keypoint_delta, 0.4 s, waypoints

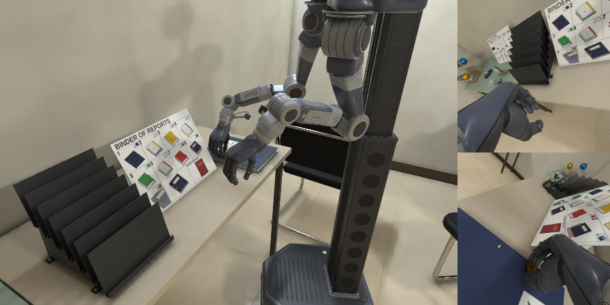R -35 694 1310, 0 100 0, -45 0 -89, 20, tips 15 29 125, 21 65 125, 4 64 125, -13 65 122, -28 67 110. L 30 498 796, 0 100 0, 99 0 17, 20, tips 15 -29 124, 21 -64 126, 4 -64 125, -12 -65 122, -28 -67 109. Base. Camera 739, 0 47 88, 100 1 0

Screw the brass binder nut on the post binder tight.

R501500499492500484506500517t502515495i500493498m500497499r500496500l500495500 L501500499495500500504500501t500500500i500500500m500500500l500500500 B500500500
